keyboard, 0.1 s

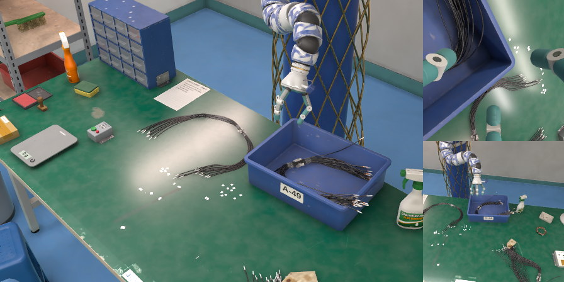R 175 1098 1505, -33 84 -42, -94 -26 22, 85, tips 0 -51 147, 44 25 146, -43 25 147. Camera 1364, -4 62 78, 100 6 0

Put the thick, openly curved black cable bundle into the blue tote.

> a1 x1
